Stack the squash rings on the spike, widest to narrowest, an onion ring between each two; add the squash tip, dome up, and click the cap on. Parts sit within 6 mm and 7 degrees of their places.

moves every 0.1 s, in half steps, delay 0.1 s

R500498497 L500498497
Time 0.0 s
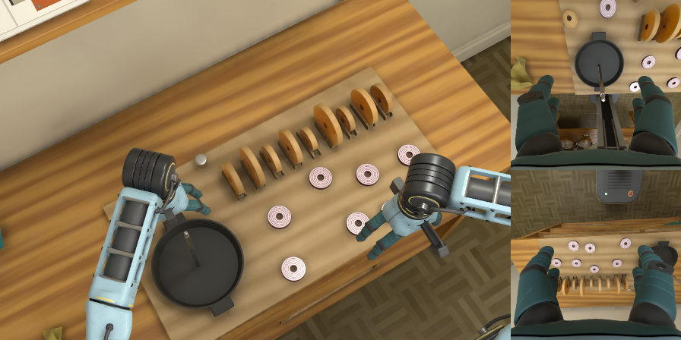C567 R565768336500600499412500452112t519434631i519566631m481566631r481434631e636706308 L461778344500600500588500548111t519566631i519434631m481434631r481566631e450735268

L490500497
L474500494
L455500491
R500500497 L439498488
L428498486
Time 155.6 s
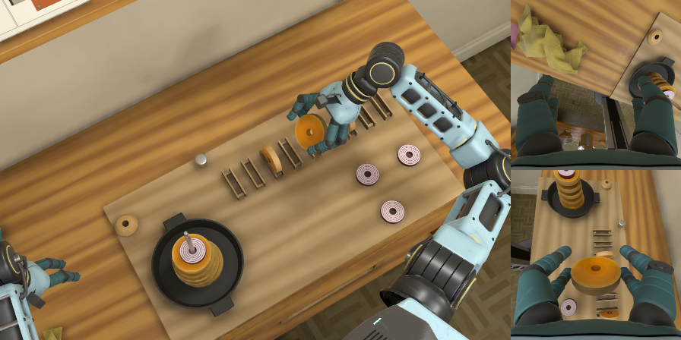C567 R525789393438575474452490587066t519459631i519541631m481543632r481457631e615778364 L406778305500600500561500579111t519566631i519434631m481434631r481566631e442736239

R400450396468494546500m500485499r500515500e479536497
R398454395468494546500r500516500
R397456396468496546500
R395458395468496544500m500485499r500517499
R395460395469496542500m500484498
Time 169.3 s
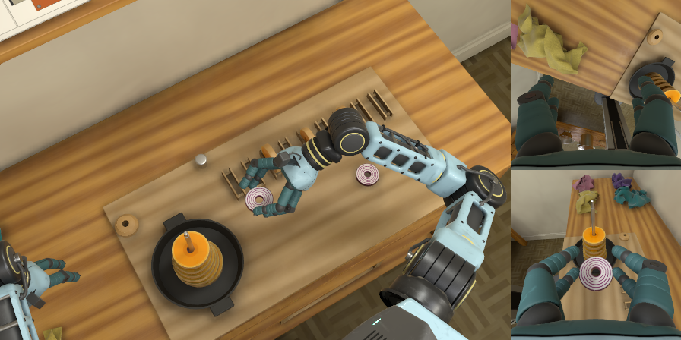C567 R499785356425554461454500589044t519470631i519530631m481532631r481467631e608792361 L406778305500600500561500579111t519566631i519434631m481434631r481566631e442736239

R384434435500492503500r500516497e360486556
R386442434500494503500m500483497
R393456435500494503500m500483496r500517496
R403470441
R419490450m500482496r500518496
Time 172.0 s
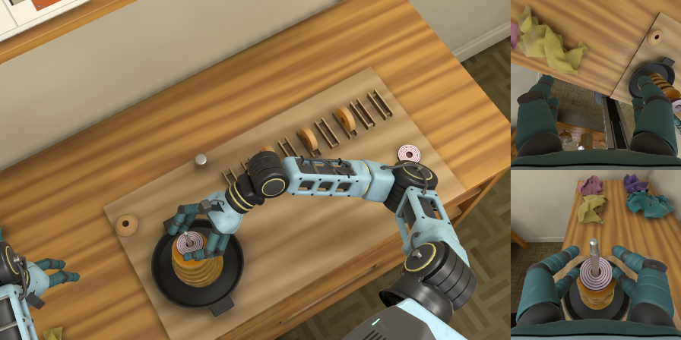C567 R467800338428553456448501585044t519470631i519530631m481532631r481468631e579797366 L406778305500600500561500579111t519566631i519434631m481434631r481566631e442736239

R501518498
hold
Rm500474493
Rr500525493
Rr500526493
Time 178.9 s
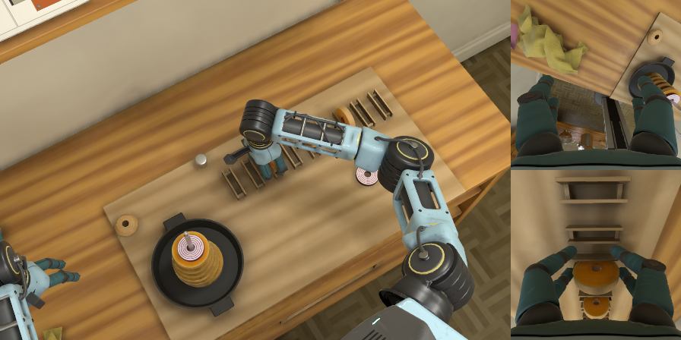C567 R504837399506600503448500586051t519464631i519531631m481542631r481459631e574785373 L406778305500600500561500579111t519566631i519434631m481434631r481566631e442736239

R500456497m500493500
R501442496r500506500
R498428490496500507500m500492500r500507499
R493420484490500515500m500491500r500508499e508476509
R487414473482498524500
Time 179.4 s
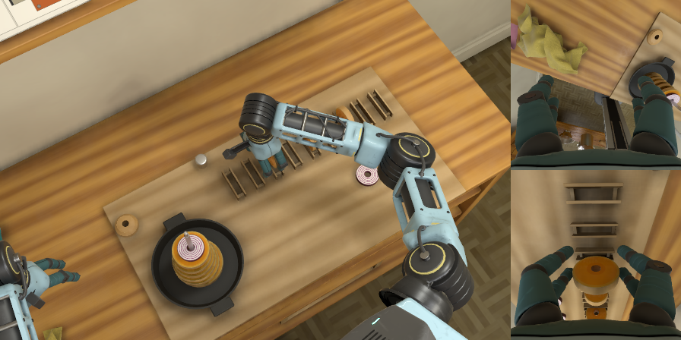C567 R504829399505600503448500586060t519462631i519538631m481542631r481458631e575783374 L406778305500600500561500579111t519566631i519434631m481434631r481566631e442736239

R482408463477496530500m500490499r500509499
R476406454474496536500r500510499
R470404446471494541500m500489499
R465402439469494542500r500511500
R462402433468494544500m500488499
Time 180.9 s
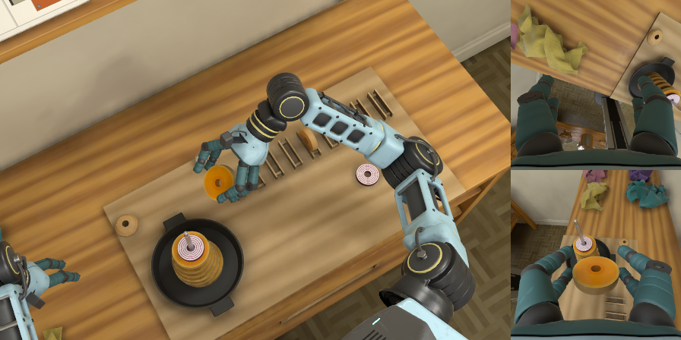C567 R481778361438561451439503579060t519462631i519538631m481541631r481459631e577786373 L406778305500600500561500579111t519566631i519434631m481434631r481566631e442736239

R459470425468496544500m500483499
R463482429468494544500
R467496437469494542500m500482499r500518498
R473508443471496541500m500481498
R479518453474498536500
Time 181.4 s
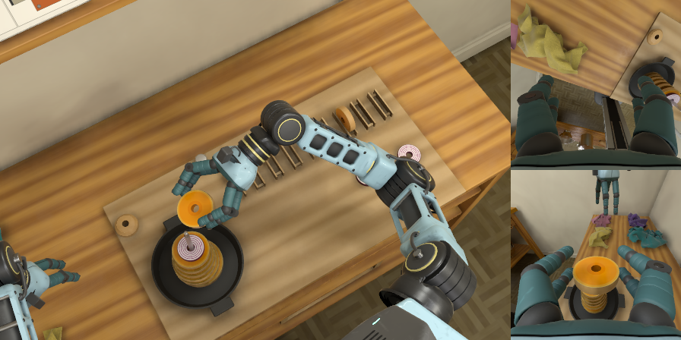C567 R472772346427530438436501577060t519462631i519538631m481541631r481460631e575797366 L406778305500600500561500579111t519566631i519434631m481434631r481566631e442736239

R486522464478498529500r500519498
R491518477486498520500m500480498
hold
Rm500479497r500520497
R501500496
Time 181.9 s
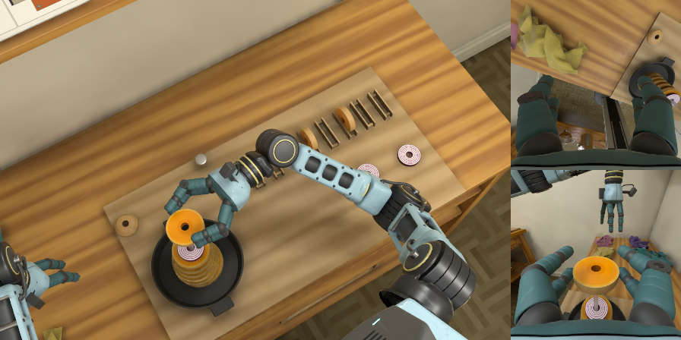C567 R469775340425508435434500575060t519462631i519538631m481540631r481460631e575806357 L406778305500600500561500579111t519566631i519434631m481434631r481566631e442736239

Rm500479497r500521497
Rm500478497
Rr500521497
Rm500477496
R501502498r500522497
R503508497
R503516497m500477496r500523496
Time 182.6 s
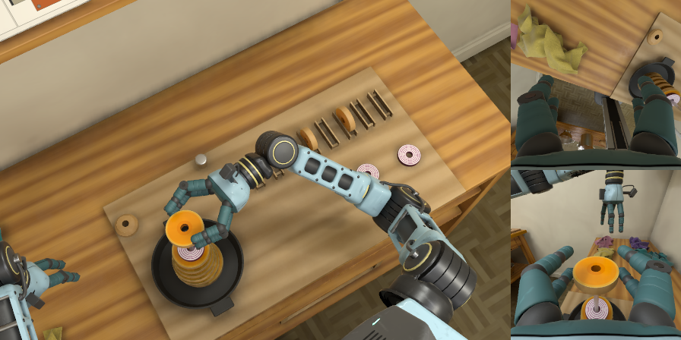C567 R469775340425507434434500575060t519462631i519538631m481540631r481460631e575807356 L406778305500600500561500579111t519566631i519434631m481434631r481566631e442736239

R503524497m500476496
R501534498
R501544498
R501556498m500475495r500524496
R503566497
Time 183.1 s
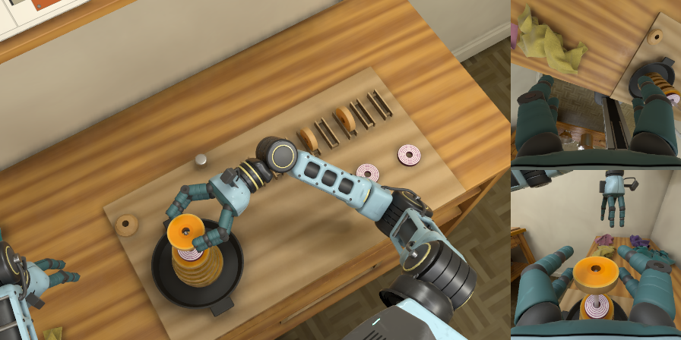C567 R469781339425507434434500575060t519462631i519538631m481540631r481460631e577808355 L406778305500600500561500579111t519566631i519434631m481434631r481566631e442736239

R503576497
R503584497m500475495r500525495
R501582498
R501574498m500474495
R501558498r500526495
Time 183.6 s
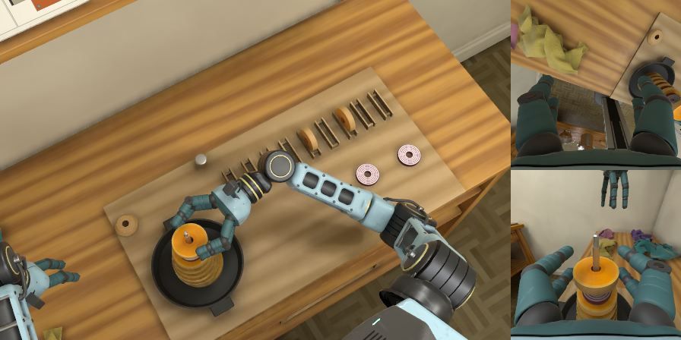C567 R469796339425507434434500575060t519462631i519538631m481540631r481460631e579812349 L406778305500600500561500579111t519566631i519434631m481434631r481566631e442736239

R501538498
R501522498m500473495
R501510498m500473494
Rr500527495
Rm500472494
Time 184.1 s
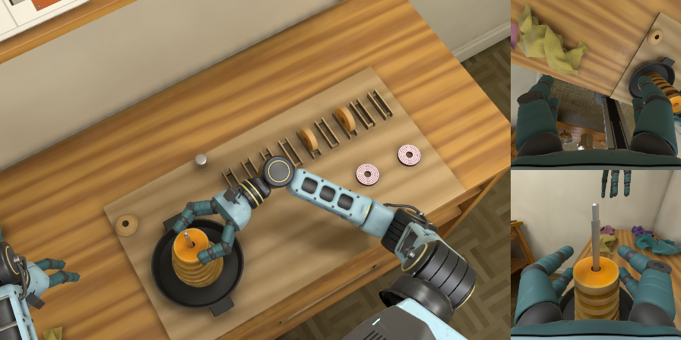C567 R469803339425507434434500575060t519462631i519538631m481540631r481460631e580814347 L406778305500600500561500579111t519566631i519434631m481434631r481566631e442736239

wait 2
Rt500488500i500513500m500484499r500515499
R501500498t500483500i500518500m500491502r500508502
Rm500494502r500505502
R503498497i500509499m500496502r500503502
Rm500499501r500501501
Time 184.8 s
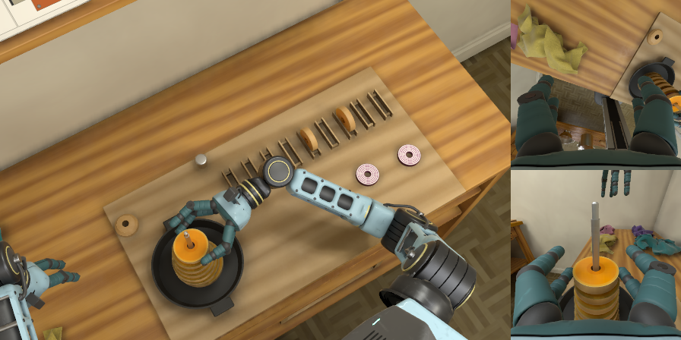C567 R469803339425507435434500575089t519447631i519552632m481541632r481459632e580814347 L406778305500600500561500579111t519566631i519434631m481434631r481566631e442736239

R503498500m500501501r500499501
Rm500504500r500497500
R503498500m500506500r500495500
R507496504m500509499r500492499
R515494510m500510498r500491498
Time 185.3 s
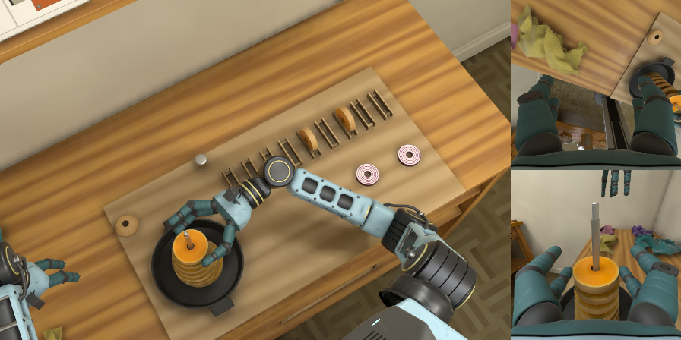C567 R469803340425507435434500575094t519445631i519555631m481544633r481455633e580814347 L406778305500600500561500579111t519566631i519434631m481434631r481566631e442736239

R529490522m500508498r500492498
R542486531
R557480544
R568476553
R580478560501500498500
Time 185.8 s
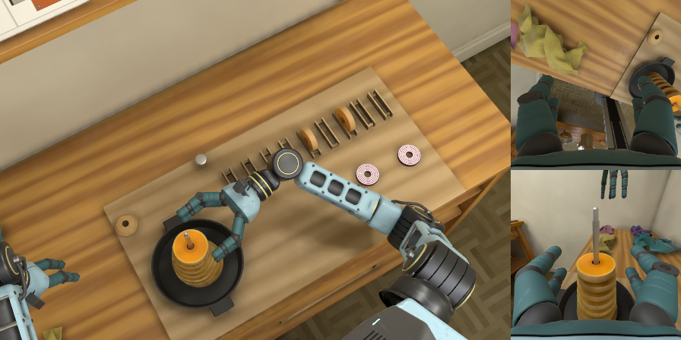C567 R474801344425507435435500576094t519445631i519555631m481554631r481446631e584813348 L406778305500600500561500579111t519566631i519434631m481434631r481566631e442736239

R590486564503502497500
R600498564505502494500
R609508564508504491500
R616520565508504488500
R621528564510504485500
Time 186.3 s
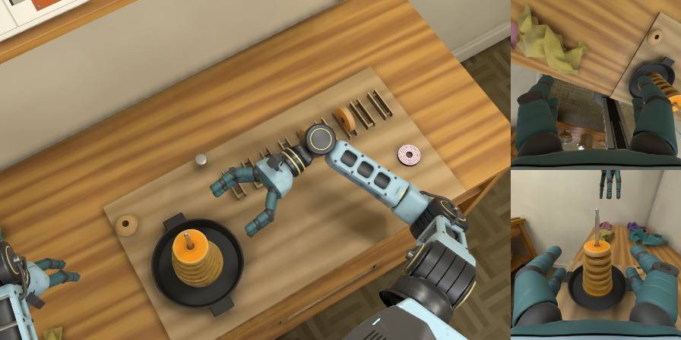C567 R492800357424511436436500577095t519445631i519555631m481555631r481445631e596809350 L406778305500600500561500579111t519566631i519434631m481434631r481566631e442736239

R625536562511506483500
R628542562513506482500
R630546561513506482500
R630550561514506480500
R629552558513506479500
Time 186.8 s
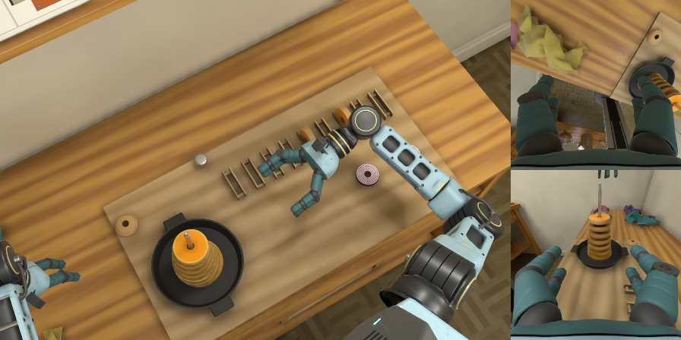C567 R516807370422523441440500580095t519445631i519555631m481555631r481445631e611803347 L406778305500600500561500579111t519566631i519434631m481434631r481566631e442736239

R628554557514506478500e547468488
R626556555514508478500e542470491
R625556554514508480500e535472493
R619556552514506480500
R612552548513506482500
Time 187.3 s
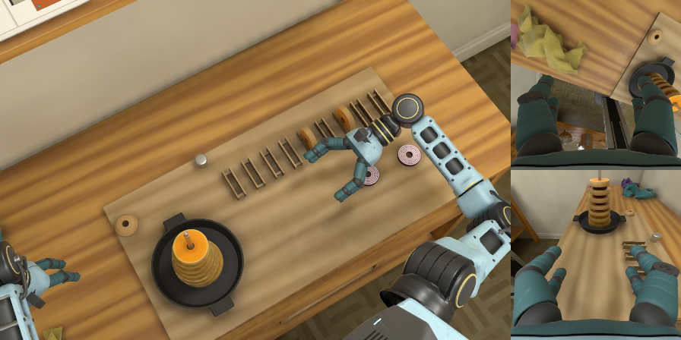C567 R540818383423539449444501583095t519445631i519555631m481555631r481445631e620798344 L406778305500600500561500579111t519566631i519434631m481434631r481566631e442736239

R601548542511506483500
R592544537509506484500
R576536531509504487500
R561530524506502490500
R538520514504502493500
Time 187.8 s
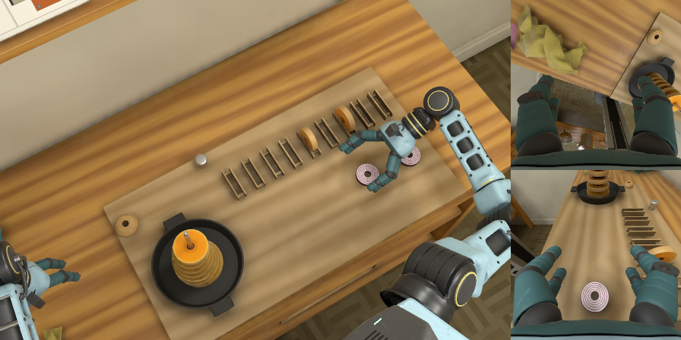C567 R560827392426550455448500585095t519445631i519555631m481555631r481445631e624794343 L406778305500600500561500579111t519566631i519434631m481434631r481566631e442736239

R522510505
hold
R504500498501500498500
hold
hold
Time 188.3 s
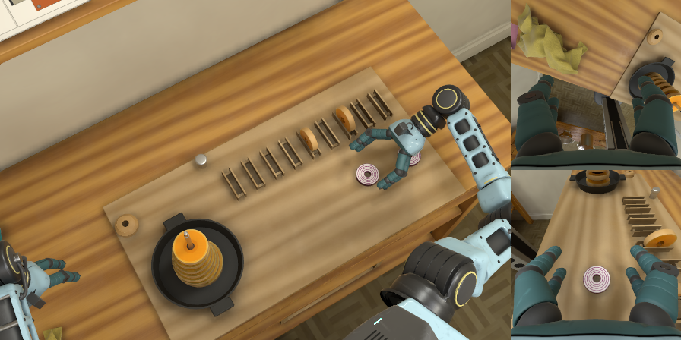C567 R565830394427553456449500586095t519445631i519555631m481555631r481445631e624793344 L406778305500600500561500579111t519566631i519434631m481434631r481566631e442736239

R500508497t500506500i500493500m500495500r500505500
R498520499t500512500i500488500m500489500r500512500
R498534499t500508500i500493500m500493500r500507500
R498546499501500498500t500504501i500492501m500493501r500507501
R500546497t500503500i500496500m500497500r500503500
R500542497t500505500i500492500m500494500r500507500
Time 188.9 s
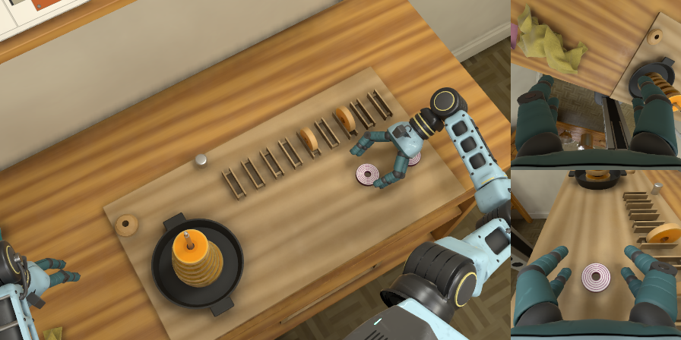C567 R565835394427553456449500586076t519454631i519546631m481547632r481454631e623794344 L406778305500600500561500579111t519566631i519434631m481434631r481566631e442736239

R500530497t500511499i500485499m500485499r500515499
R500520497t500502500i500496500m500498500r500503500
Rt500497500i500504500m500502500r500497500
Rt500495500
hold
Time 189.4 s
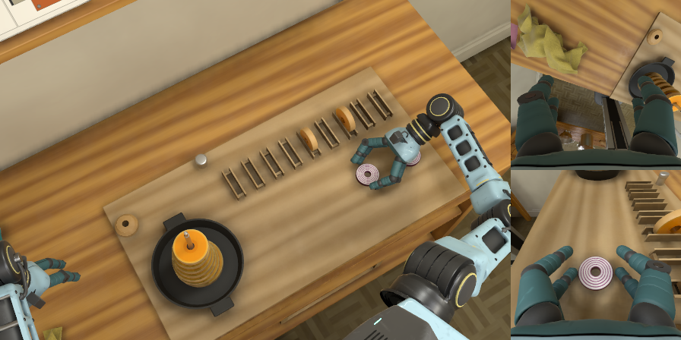C567 R564841394427553456449500586062t519460631i519537631m481539632r481462631e621796345 L406778305500600500561500579111t519566631i519434631m481434631r481566631e442736239

hold
Rm500503499
Rm500504499
Rt500506500i500494500m500496500r500505500
Rt500512500i500488500m500488500r500511500
R501500498t500512500i500488500
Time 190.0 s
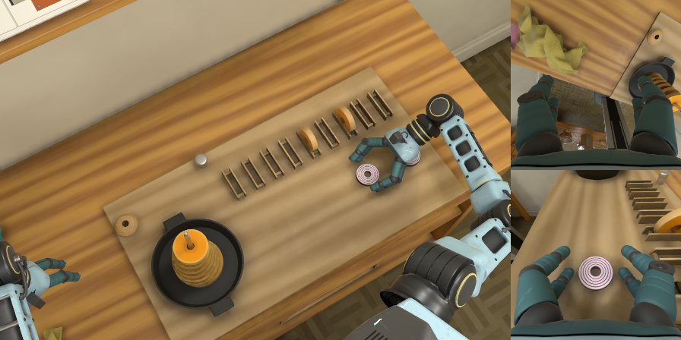C567 R564841394427553457449500586068t519458631i519542631m481543631r481457631e621796345 L406778305500600500561500579111t519566631i519434631m481434631r481566631e442736239

Rt500505500i500495500m500494500r500509500
Rt500503500i500496500m500495500r500505500
R500500497r500505500
Rt500503499i500495499m500495499r500504499
Rt500507499i500489498m500488498r500512498
R500498497t500511498i500483496m500481496r500520496
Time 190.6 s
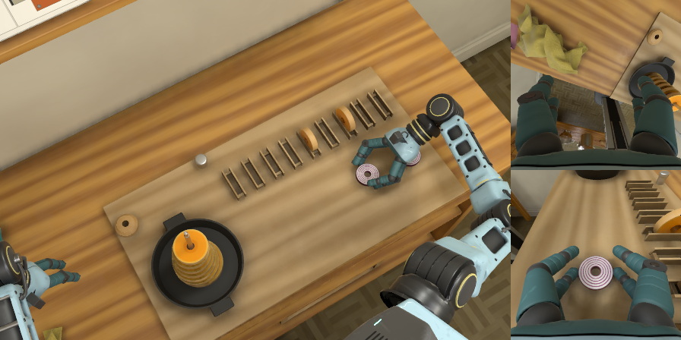C567 R564841394427553457449500586044t519470631i519530631m481534631r481465632e621796345 L406778305500600500561500579111t519566631i519434631m481434631r481566631e442736239

R501490496t500509498r500518496
R501480496t500494501i500508501m500497500r500504500
R501462496t500491502m500497500r500504500
R497446495e516484500
R479432490i500506501m500495500r500505499
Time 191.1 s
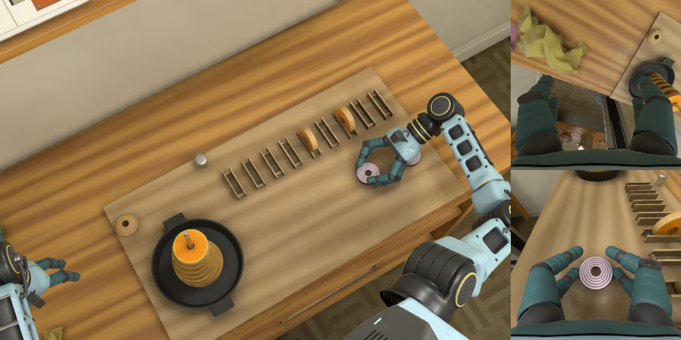C567 R565839394427553457449500586035t519473631i519524630m481533631r481467631e622795344 L406778305500600500561500579111t519566631i519434631m481434631r481566631e442736239

R457424482500498500500r500506499
R431418473m500494500r500507499
R412414464499496502500m500493499r500507499
R399412455499496502500m500492499r500508499
R390412451500494503500
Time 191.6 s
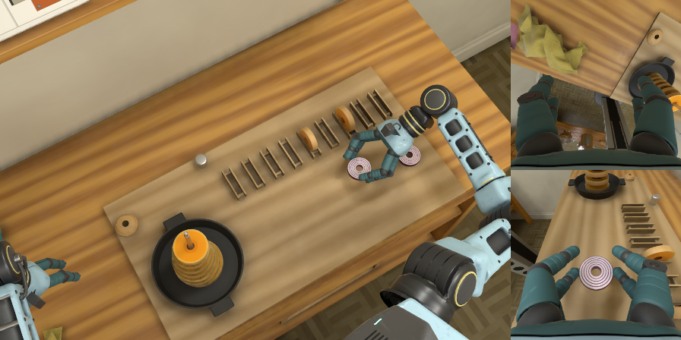C567 R556825391428554456448500585044t519470631i519530631m481533632r481467631e624793344 L406778305500600500561500579111t519566631i519434631m481434631r481566631e442736239

R384414445500494503500m500491499r500509499e487488528
R383416442500494503500
R383418440500494503500m500490498r500510499
R383420437499494502500
R384420435499494502500m500489498
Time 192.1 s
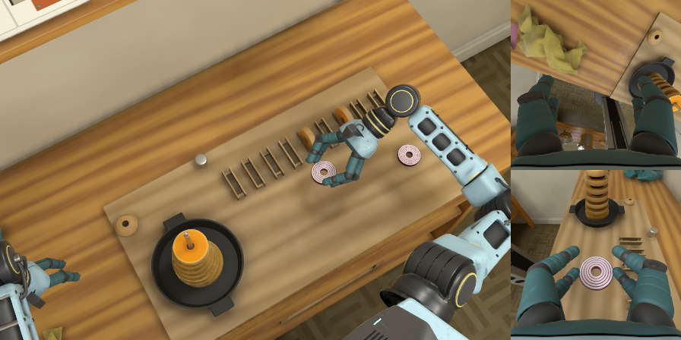C567 R533808381430554453444500583044t519470631i519530631m481533632r481468631e622791349 L406778305500600500561500579111t519566631i519434631m481434631r481566631e442736239

R383420434500494503500m500489498r500511498e464452569
R384420433500494503500m500489498
R384422430500494503500m500488498r500512498
R388424428500494503500e439434571
R389426429499496502500r500513498e417470560
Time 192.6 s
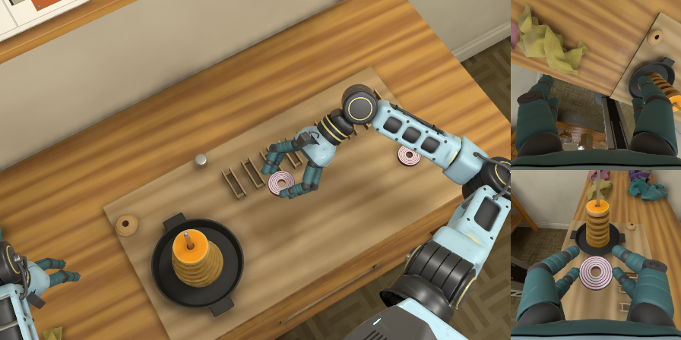C567 R510793368433554449440500580044t519470631i519530631m481532631r481467631e614781363 L406778305500600500561500579111t519566631i519434631m481434631r481566631e442736239

R391428428499496502500m500487498
R388428425500496503500
R384432420500494503500m500486497r500514497
R384436417
R389448418500496503500
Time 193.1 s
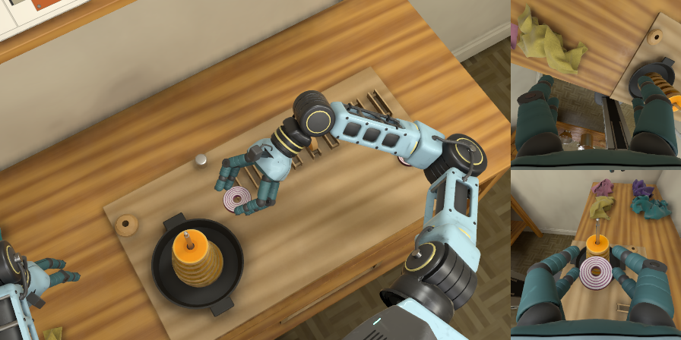C567 R488780354435554446437501578044t519470631i519530631m481532631r481468631e594781373 L406778305500600500561500579111t519566631i519434631m481434631r481566631e442736239

R399460421502496501500m500485497r500515497
R415482433
R435500447
R459510465m500484497r500516497
R480508480500500503500
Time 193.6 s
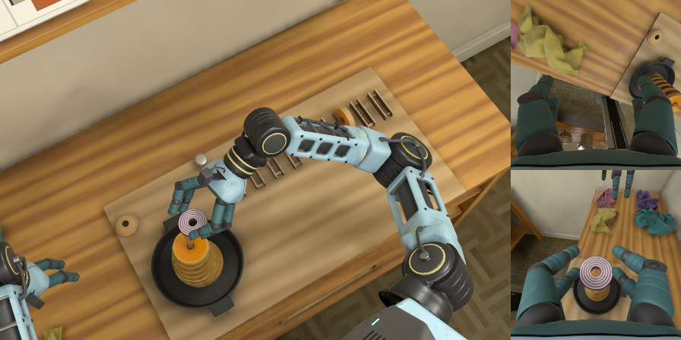C567 R470774340437554444434501576044t519470631i519530631m481532631r481468631e571783374 L406778305500600500561500579111t519566631i519434631m481434631r481566631e442736238

Rr500516496
Rm500483497r500517496
hold
Rm500483496r500517496
Rm500482496
R501504498r500518496
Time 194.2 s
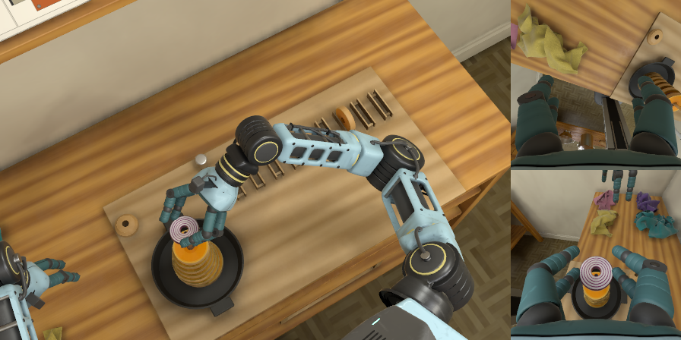C567 R467775338436553444434500576044t519470631i519530631m481532631r481468631e568784373 L406778305500600500561500579111t519566631i519434631m481434631r481566631e442736238

R503512500
R503520500m500481496
R503528500
R501540498r500519496
R501550498m500480495
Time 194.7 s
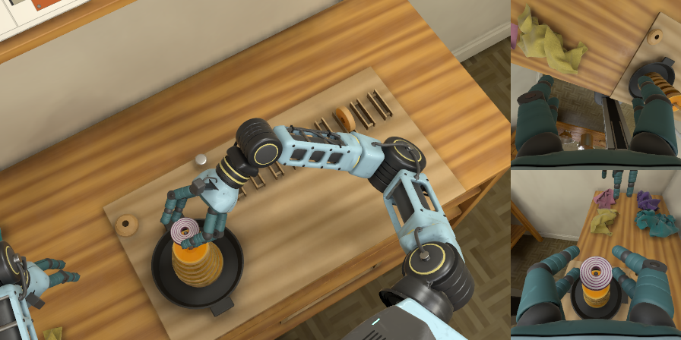C567 R467778338436553444434500576044t519470631i519530631m481532631r481468631e570785373 L406778305500600500561500579111t519566631i519434631m481434631r481566631e442736238

R501570498
R501584498
R503588500m500480495r500520495
R503580500m500479495
R501560498
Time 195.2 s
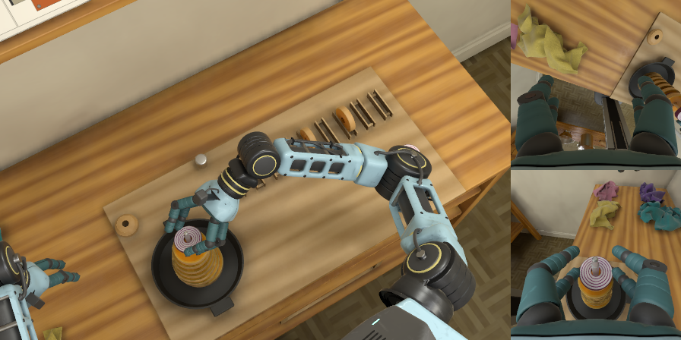C567 R467792338436553444434500575044t519470631i519530631m481532631r481468631e573790370 L406778305500600500561500579111t519566631i519434631m481434631r481566631e442736239

R503540497
Rr500521495
Rm500478495
hold
R501500498m500478494
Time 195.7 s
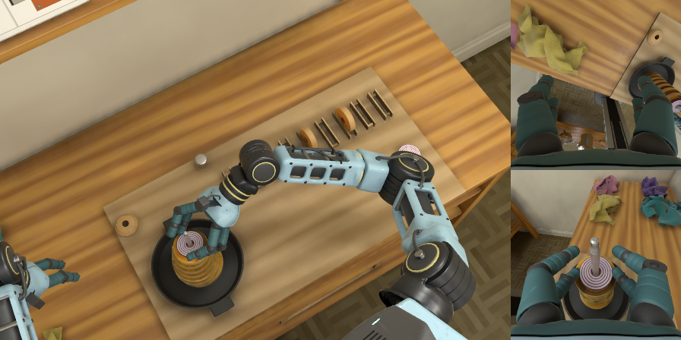C567 R467799338436553444435500576044t519470631i519530631m481531631r481468631e576792369 L406778305500600500561500579111t519566631i519434631m481434631r481566631e442736239

Rm500478494r500522495
hold
Rt500494500i500506500m500483496r500516496
Rt500482500i500518501m500497500r500503500
R501500498t500482500i500518500m500501500r500499500
Rm500504501r500496501
R501498498m500506500r500494500
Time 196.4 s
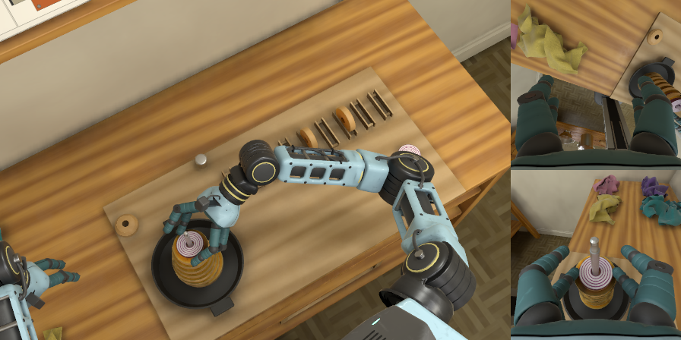C567 R467799338436553445435500576075t519454631i519545632m481533631r481466631e576792369 L406778305500600500561500579111t519566631i519434631m481434631r481566631e442736239

Rm500508500r500492500
R506498500m500511500r500489500
R510496503m500511500r500490500
R517496511m500508499r500492499
R527490521m500505499
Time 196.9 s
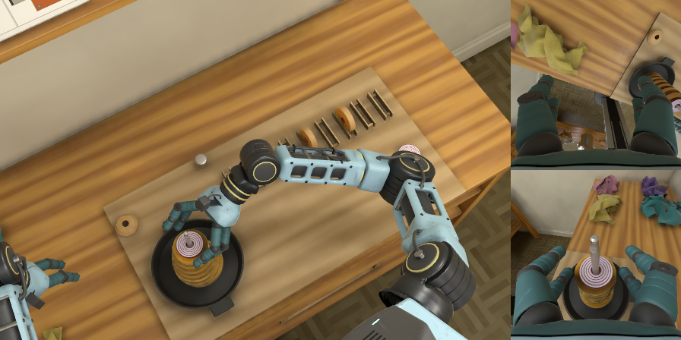C567 R467799338436553445435500576081t519451631i519548631m481545632r481455632e576792369 L406778305500600500561500579111t519566631i519434631m481434631r481566631e442736239

R539486531
R555480544r500499500
R568476556501500498500
R577478573504500495500
R582486589508500488500e562452514
